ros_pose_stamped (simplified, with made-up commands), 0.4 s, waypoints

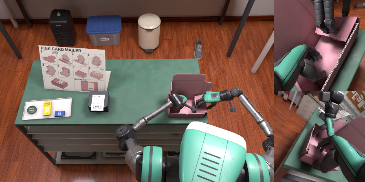R 520 -94 902, 0 26 -97, 3 96 26, 42, tips 15 18 124, 24 75 125, 6 75 125, -10 40 65, -22 39 59. L 524 40 860, -9 5 -99, -89 44 11, 41, tips 15 -19 124, 21 -73 125, 4 -76 125, -12 -76 121, -27 -78 109. Base. Camera -267 216 2237, 55 6 -83, 8 -100 -2
right_pose: {position: {x: 0.5201, y: -0.0936, z: 0.9021}, orientation: {x: -0.016, y: -0.991, z: -0.132, w: 0.000}}
right_gripper: {position: 0.0424}
right_thumb: {thumb_x: 0.0150, thumb_y: 0.0177, thumb_z: 0.1243}
right_index: {index_x: 0.0237, index_y: 0.0752, index_z: 0.1255}
right_middle: {middle_x: 0.0062, middle_y: 0.0749, middle_z: 0.1249}
right_ring: {ring_x: -0.0101, ring_y: 0.0401, ring_z: 0.0647}
right_little: {little_x: -0.0218, little_y: 0.0389, little_z: 0.0589}
left_pose: {position: {x: 0.5236, y: 0.0398, z: 0.8600}, orientation: {x: 0.527, y: -0.848, z: -0.046, w: 0.026}}
left_gripper: {position: 0.0410}
left_thumb: {thumb_x: 0.0151, thumb_y: -0.0187, thumb_z: 0.1242}
left_index: {index_x: 0.0209, index_y: -0.0733, index_z: 0.1250}
left_middle: {middle_x: 0.0042, middle_y: -0.0759, middle_z: 0.1251}
left_ring: {ring_x: -0.0123, ring_y: -0.0757, ring_z: 0.1212}
left_little: {little_x: -0.0274, little_y: -0.0781, little_z: 0.1094}
base: {forward: 0.0000, left: 0.0000, turn_left: 0.000}

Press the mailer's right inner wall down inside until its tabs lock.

right_pose: {position: {x: 0.5229, y: -0.0962, z: 0.8957}, orientation: {x: -0.016, y: -0.999, z: -0.035, w: 0.002}}
right_gripper: {position: 0.0217}
right_thumb: {thumb_x: 0.0150, thumb_y: 0.0277, thumb_z: 0.1233}
right_index: {index_x: 0.0237, index_y: 0.0712, index_z: 0.1255}
right_middle: {middle_x: 0.0062, middle_y: 0.0719, middle_z: 0.1249}
right_ring: {ring_x: -0.0100, ring_y: 0.0408, ring_z: 0.0632}
right_little: {little_x: -0.0206, little_y: 0.0394, little_z: 0.0586}
left_pose: {position: {x: 0.5217, y: 0.0412, z: 0.8465}, orientation: {x: 0.526, y: -0.848, z: -0.060, w: 0.033}}
left_gripper: {position: 0.0480}
left_thumb: {thumb_x: 0.0154, thumb_y: -0.0182, thumb_z: 0.1247}
left_index: {index_x: 0.0219, index_y: -0.0863, index_z: 0.1260}
left_middle: {middle_x: 0.0033, middle_y: -0.0764, middle_z: 0.1261}
left_ring: {ring_x: -0.0123, ring_y: -0.0765, ring_z: 0.1212}
left_little: {little_x: -0.0275, little_y: -0.0782, little_z: 0.1094}
base: {forward: -0.0003, left: 0.0008, turn_left: 0.000}
